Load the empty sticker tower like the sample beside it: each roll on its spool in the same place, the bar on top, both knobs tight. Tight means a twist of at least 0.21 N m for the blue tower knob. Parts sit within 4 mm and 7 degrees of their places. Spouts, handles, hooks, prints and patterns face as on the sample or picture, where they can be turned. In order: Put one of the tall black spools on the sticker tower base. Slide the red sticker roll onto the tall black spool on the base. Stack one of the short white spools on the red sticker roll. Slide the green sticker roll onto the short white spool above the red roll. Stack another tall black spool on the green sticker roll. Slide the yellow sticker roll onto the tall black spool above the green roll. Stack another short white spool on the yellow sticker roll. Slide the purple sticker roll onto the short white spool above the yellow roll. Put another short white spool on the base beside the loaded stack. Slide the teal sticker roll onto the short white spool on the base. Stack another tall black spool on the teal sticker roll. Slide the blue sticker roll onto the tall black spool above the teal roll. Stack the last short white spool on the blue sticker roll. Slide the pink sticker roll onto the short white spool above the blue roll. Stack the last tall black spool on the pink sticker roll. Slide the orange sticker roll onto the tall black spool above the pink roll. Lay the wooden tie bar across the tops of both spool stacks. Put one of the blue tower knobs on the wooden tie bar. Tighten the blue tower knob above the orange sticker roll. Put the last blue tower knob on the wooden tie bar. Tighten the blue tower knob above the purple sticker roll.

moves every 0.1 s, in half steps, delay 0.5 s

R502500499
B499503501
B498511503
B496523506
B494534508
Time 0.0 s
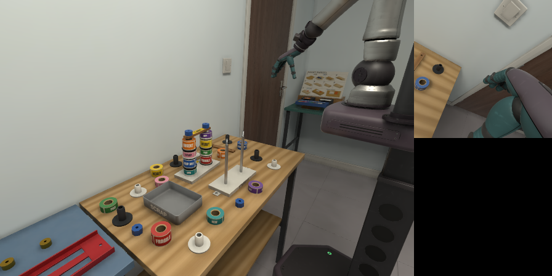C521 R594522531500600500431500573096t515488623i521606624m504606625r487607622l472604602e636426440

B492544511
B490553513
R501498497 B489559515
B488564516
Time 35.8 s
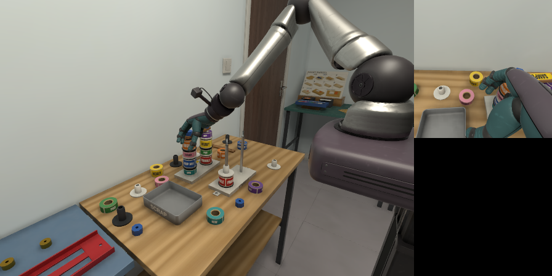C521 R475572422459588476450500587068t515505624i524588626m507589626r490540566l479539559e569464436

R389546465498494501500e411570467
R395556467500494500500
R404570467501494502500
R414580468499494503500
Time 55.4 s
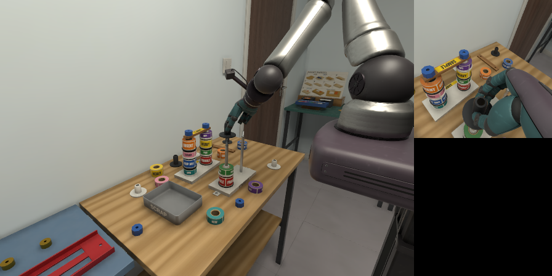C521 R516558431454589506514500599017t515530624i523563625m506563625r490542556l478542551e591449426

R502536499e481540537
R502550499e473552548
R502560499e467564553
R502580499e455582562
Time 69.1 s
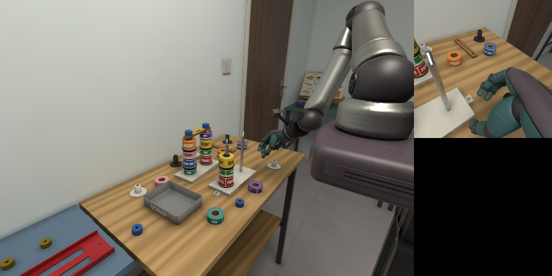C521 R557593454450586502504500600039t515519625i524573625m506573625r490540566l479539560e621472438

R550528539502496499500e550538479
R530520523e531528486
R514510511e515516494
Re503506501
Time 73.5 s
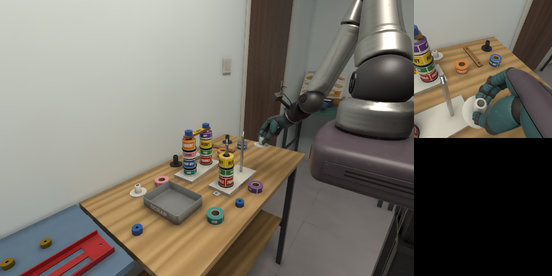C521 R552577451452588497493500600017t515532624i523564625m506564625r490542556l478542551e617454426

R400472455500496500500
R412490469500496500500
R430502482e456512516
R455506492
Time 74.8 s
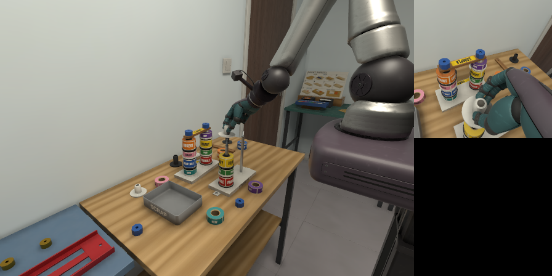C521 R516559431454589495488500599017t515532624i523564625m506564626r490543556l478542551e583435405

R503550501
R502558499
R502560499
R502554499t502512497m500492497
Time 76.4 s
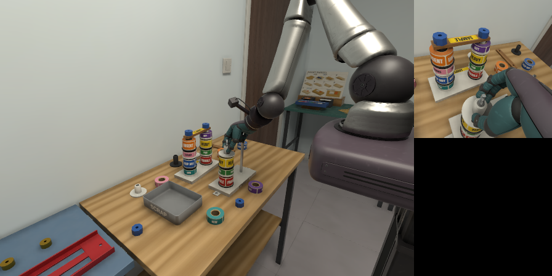C521 R516578431458591497488498599026t515527624i524569625m506568625r490543556l478542551e571453426

Rr500499503
Rr500500502l501500501
Rr500500502l501500501
hold
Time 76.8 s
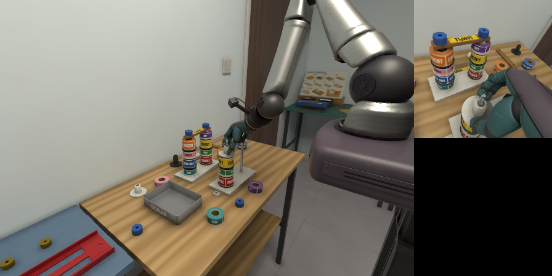C521 R516578431458591497488498599038t515521624i524573625m506574625r490541563l478540557e571453426

Rl500499501
hold
R510500497501504502500
R521502493501510502500
R538508487499520503500t500488500i500512500m500511500e497516515
R556512482499530503500t500485500i500515500m500515500e491526522
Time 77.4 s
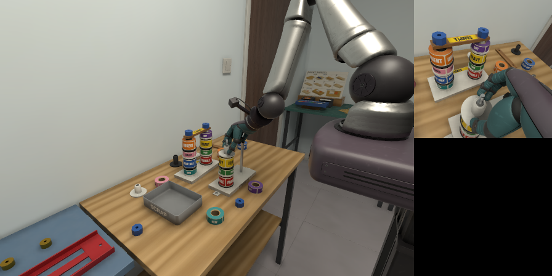C521 R516579431458591497488498599038t515520624i524573625m506574625r490540566l479539559e571453426

R569516477499538503500m500512500e486538530
R577520474500544504500
R580524472500546504500i500502500
R581530474500548504500
R577538476500548504500
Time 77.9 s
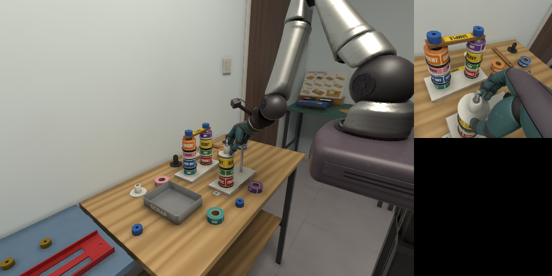C521 R519579430457590499494498600043t515518625i524576625m506577626r490540566l478539560e571454427

R571548477503546505500
R560560478503546505500
R547570482502548504500
R531574486502546504500e471630531
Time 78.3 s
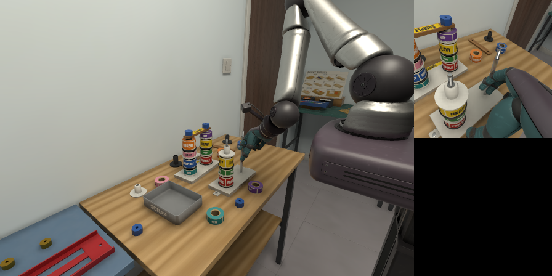C521 R532582427456589509519499598067t515506624i524588625m506588625r490540566l478539560e567462433

R518572491502542504500e480614522
R510562493502534504500
R504548495501526502500
R503532496501516502500
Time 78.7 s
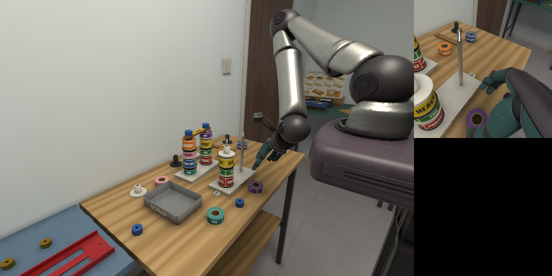C521 R544590423458588522546499589068t515505624i524588625m506588625r490540566l478539560e560480441

R502516499
R502506499500504500500
hold
hold
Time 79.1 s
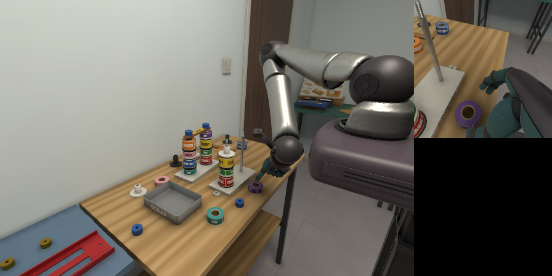C521 R549603422463587534567500574068t515505624i524588625m506588625r490540566l478539560e555501445

hold
R492510511
R482524521t500505500i500494500m500495500
R477538525
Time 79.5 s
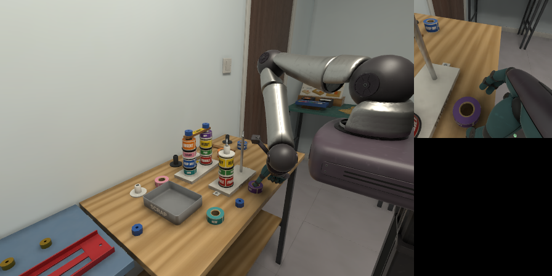C521 R549607422465586537572500569068t515505624i524588625m506588625r490540566l478539560e554506446

R481542519498500501500t500505500i500494500m500495500
R489536510t500504500i500495500m500495500
R496526505t500504500i500495500m500495500
R501514502t500504500i500495500m500495500
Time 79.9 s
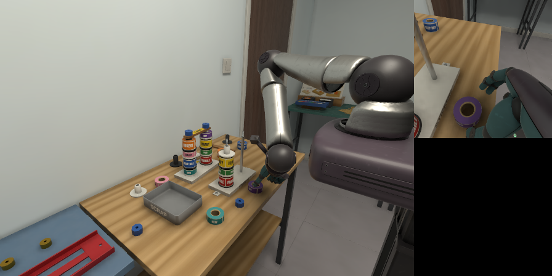C521 R548608423466586537573500569068t515506624i524588625m506588625r490540566l478539560e554506446

Rt500499500i500500501m500495500
Rt500503500i500499500m500499500
Rt500509499i499496499m500498499r500500498l501500498
R500500500t501516498i499493499m500495498r500500497
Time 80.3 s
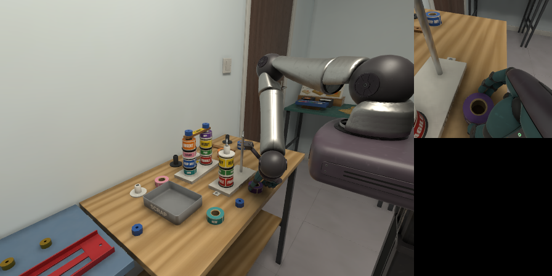C521 R545615426465587536573500568054t515512624i524580625m506581626r490540566l478539560e554509446

R500496500m500494498r500500497l501501497
R500480500t501515498i500492499m500492498r500500497
R499458498500502500500i500491499r500500497l501500498
R496432500500504500500m500492499r500500497l500500498e522442504
R491410500500506500500r500500497l500500498
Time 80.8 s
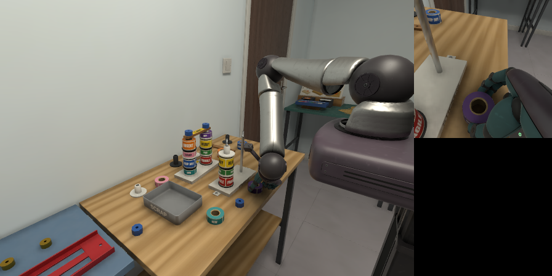C521 R545616426465587536573501569050t515513624i524578625m506578625r490540565l479539559e553510446

R485392501500508500500
R479382502500508500500r500501497l500501498
R475378504500510500500e544386481
R472378503500510500500e548388475
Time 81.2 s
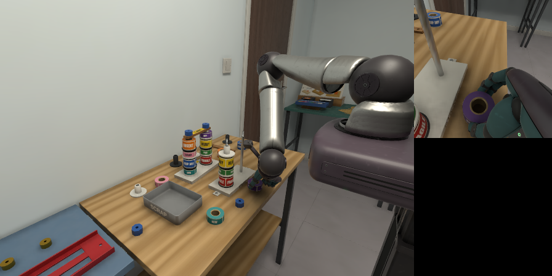C521 R544612426466587536573500568049t515514624i524578625m506578625r490540562l479540556e554507446

R468380503500508500500r500501498l500501498e550394470
R460382505500508500500e547402464
R446390508500508500500
R433404510500508500500r499502499
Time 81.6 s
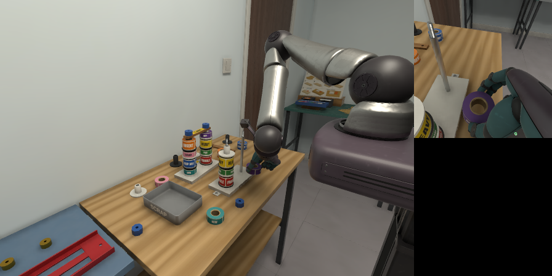C521 R541593427468587538576501565049t515514624i524578625m506577625r490541558l478540553e559491445

R420430510500508500500
R416458512500508500500
R427484511e462514497
R446498508500504500500
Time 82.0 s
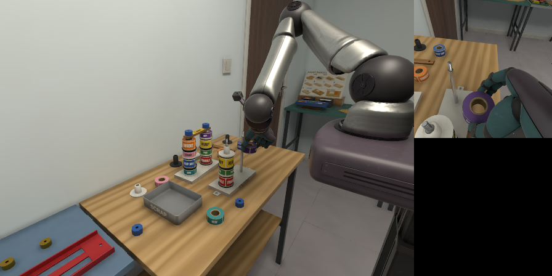C521 R535572428470587539580500560049t515514624i524578625m506577625r490542556l478541551e568472440

R471502504
hold
hold
hold
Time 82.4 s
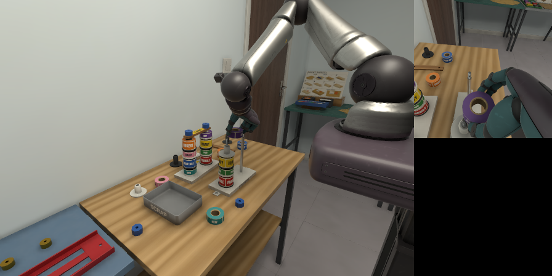C521 R521561430473587540583500556049t515514624i524578625m506577625r489543556l478542551e568464435

R505518502
R505536502500502500500
R505552502500504500500
R504556500
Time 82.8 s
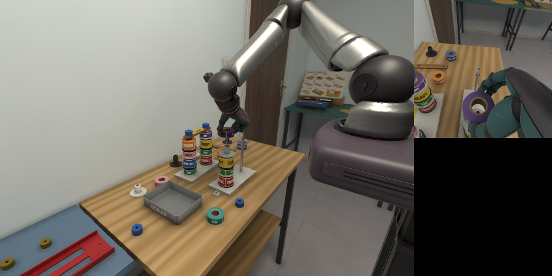C521 R515561430473587541584500555049t515514624i524578625m506577625r489543556l478542551e563466435

R504558500
R504556498e476546515
R502546499
R502534499t501512499i499494500m500495499
R502520499t500504500i500498500m500498500
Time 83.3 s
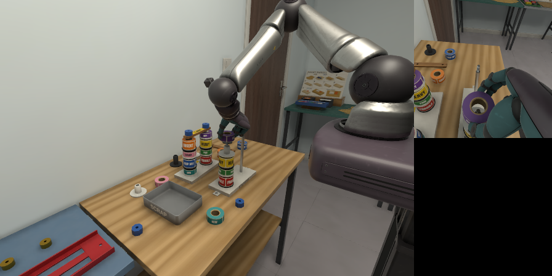C521 R516566431474587541584500554049t515514624i524578625m506577625r489543556l478542551e561470436

R502510499t500499500i500501500m500501500
Rt500497500i500503500m500503500
Rt500495500i500505500m500505500
Rt500491500i500510500m500510500r500498504l500499504
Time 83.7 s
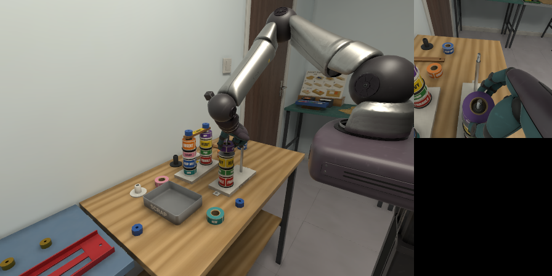C521 R516576431474587541584500554049t515514624i524578625m506577625r489543556l478542551e556477438

Rt500494500i500508500r500499503l500499503
Rt500497500i499504500m500505500r500498506l501498506
R502496499r500499504l501499503
R502480499500496500500r500500504l500500503
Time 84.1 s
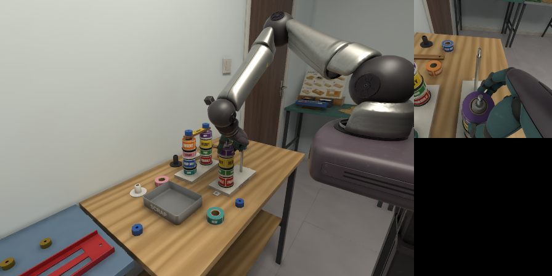C521 R516579431474587541584500554052t515512624i524579626m506579626r489543556l478542551e555479439

R499460498500490500500t500501500r500500502l500500502
R485436497500484500500r500500502
R465426493500478500500t500506500i500496500m500494500r500499503l501499502
R431438489501476502500t500512500i500490500m500488500
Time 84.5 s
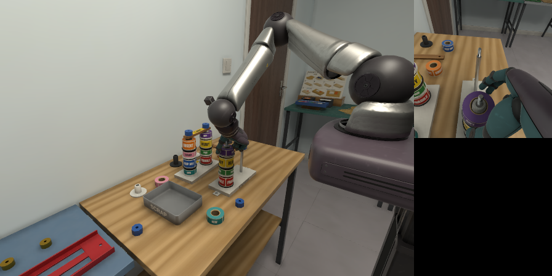C521 R516579431474587541584500554069t515505624i524588626m506589626r490542560l478540555e555479439

R404462484501474502500t500512500i500490500m500488500e470494482
R386492480501472502500t500510500i500489500m500494500e447522485
R382512480500470500500t500503500i500495500m500495500
R383526479500470500500t500502500i500496500
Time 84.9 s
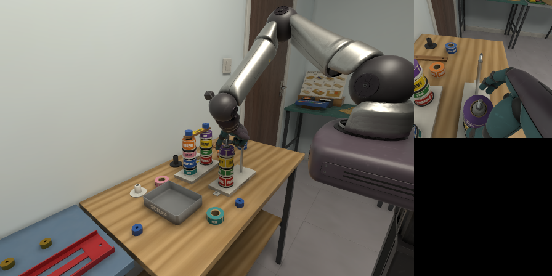C521 R515573431472587540582500558068t515505624i524588626m506589626r490541564l478539558e558474437

R386532480501472502500t500502499i500497499m500497499
R386536480501472502500t500507499i500495499m500495499r500500498l500501498
R386540480501470502500t500501500i501500500m500500499r501500500l500501500
R387544482501470502500i500502500m500501500
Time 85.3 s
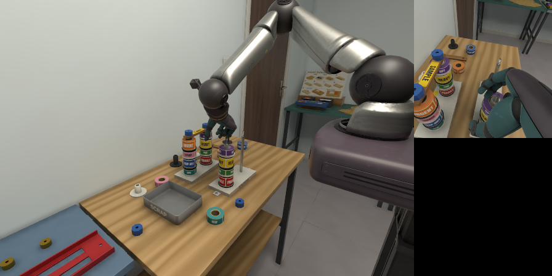C521 R500565428466587535572500569044t515518624i524577626m506577626r490540566l479539560e554471434

R391550485501470502500r500500501l501500501
R394556487501472502500e448560478
R400564489499472503500t500499500e450568478
R407576490499472503500e455572478
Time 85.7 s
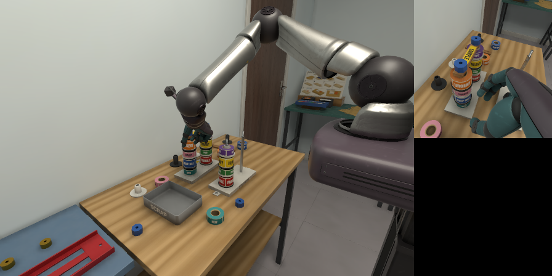C521 R479571424460587529559500581035t515522624i524571625m506572625r490540566l478539559e542478430

R416584494499470503500e459574478
R434588498501472502500e468572483
R449584502501476502500
R469570505501482502500
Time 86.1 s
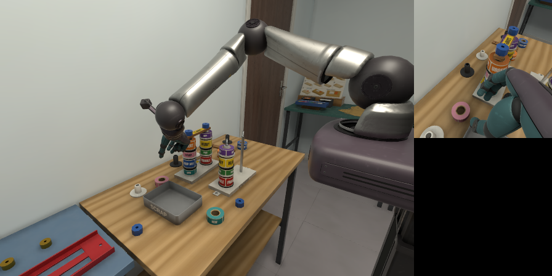C521 R458579421456587522544500590037t515521624i524573625m506573625r490540566l479539560e532487425

R481552503499486503500
R493530504
hold
hold
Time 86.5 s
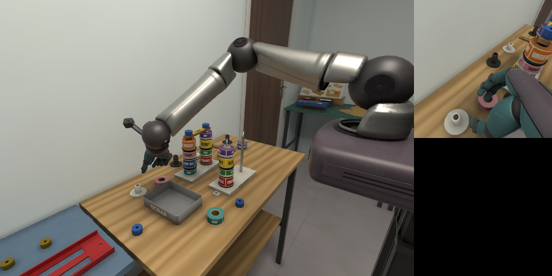C521 R442594419452587513527500596038t515521624i524573625m506573625r490540566l479539560e524500421

R504500500500500500500
hold
hold
hold
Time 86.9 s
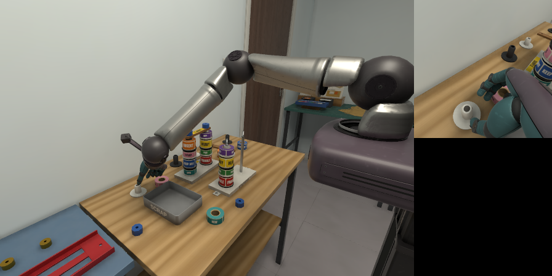C521 R437604420451587509518500598038t515521624i524573625m506573625r490540566l479539560e522507420

hold
R503496501
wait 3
R488514504
R475528508t500505500i500496500m500495500
R471544509
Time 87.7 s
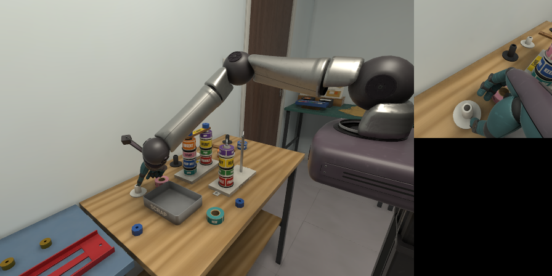C521 R437605420451587509518500598038t515521624i524573625m506573625r490540566l479539560e522508420

R474546507502500499500i500496500m500495500
R484540504t500504500i500496500m500495500
R492528502i500496500m500495500
Rt500504500i500496500m500495500
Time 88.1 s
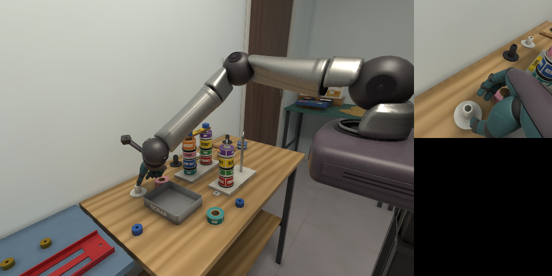C521 R436606420451587509518500598037t515521624i524573625m506573625r490540566l479539560e522508420

R503504501t500504500i500496500m500495500
Rt500504500i500496500m500495500
Rt500499500i500496500m500501500
Rt500503499i500499500m500499499
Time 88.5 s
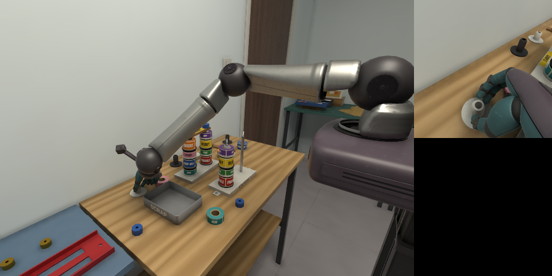C521 R432614421451587509518499598025t515527624i524568625m506566625r490540566l479539560e519516416

R504496500t500509497i500498499m500496498r500500498l500500499
R512480498t501511497i499498499r500500497l500500497
R521458496500502500500i499497499r500500497
R536432495500504500500i499496499m499495498r500500497l501500497
R550412497t500508498r500500497
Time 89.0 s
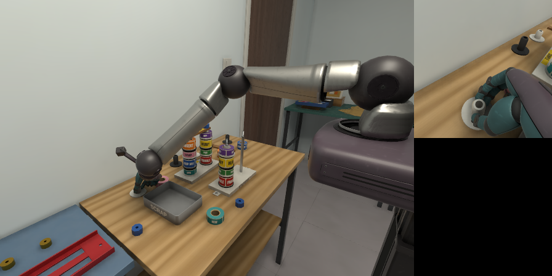C521 R432615421451587509518499598020t515528625i524563625m506562626r490540566l479539560e518517415

R566398502499506498500r500500497l501501498e543414543
R576394508499506498500t501510498i499495499m500494498r500500497l500500498
R585396512499508498500t501511497i499494498l500500498
R591400518499506498500t501512497m500494498r500501497l500500498
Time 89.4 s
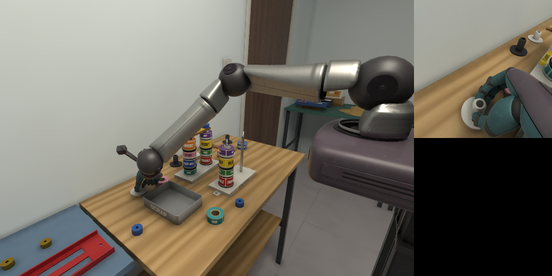C521 R433612421451587510518499598018t515530624i524564625m507562625r490540563l479540557e519515416

R598406524499506498500l500501498
R604412531499506498500
R607420537499508498500r499501499l500501499e590420534
R609426540499508498500e597424531
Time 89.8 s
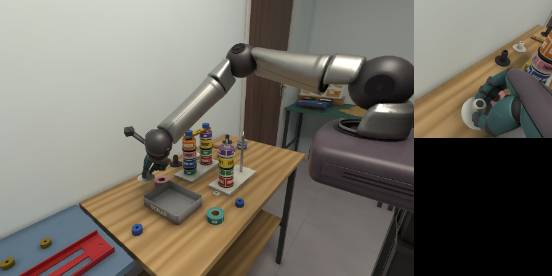C521 R443596421452587511521500598018t515530624i523563625m506562625r490540560l479540554e526500423

R611432544499508498500e602426523
R613434545499506498500t500512497r500502499l500501499e607424514
R614436547499506498500e613424505
R614438547501506497500t500510498i500496499e615426496
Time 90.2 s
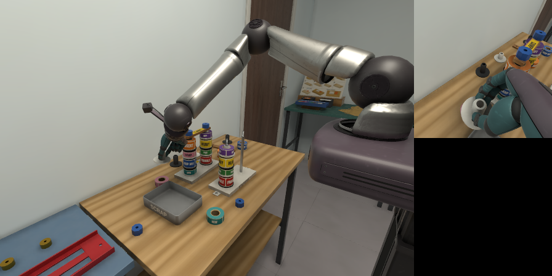C521 R459579425453587512525500597017t515530624i523563625m506561625r490541557l479541552e538484429

R614442547499506498500t500508498i500497499m500495498
R614444547499506498500
R618452549499508498500
R621464547e618444459
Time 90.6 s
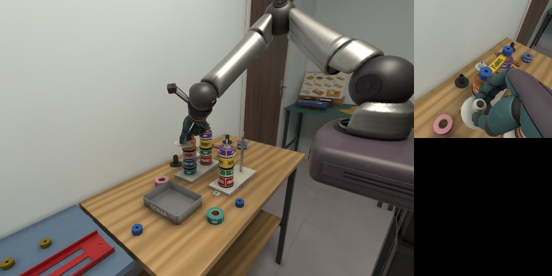C521 R478567432454588514529500596017t515530624i523563625m506561625r490542556l478542551e556470434

R624482548499506498500e611458458
R623500546499506498500e601472464
R611520539499506498500e578488477
R595534532501506497500t501510497i499496499e558504495
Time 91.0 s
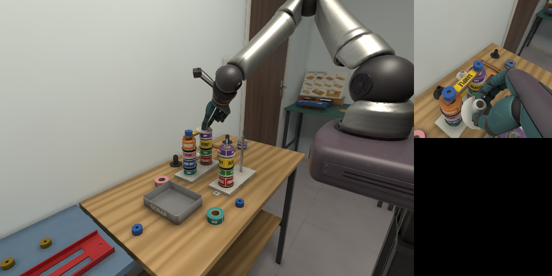C521 R498557441455588515533500594018t515530624i524563625m506561625r490543556l478542551e577457432

R572538521
R550532514500504500500m500494498
R529520508
R513510502500502500500
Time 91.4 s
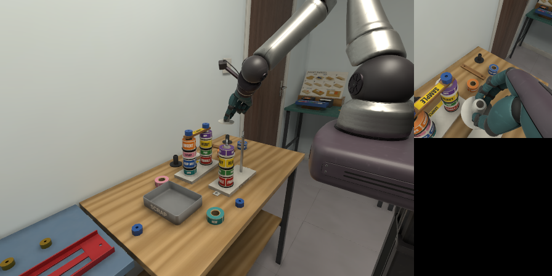C521 R519553450457589516536500593018t515530624i524563625m506561625r490543556l478542551e597448425

hold
hold
hold
hold
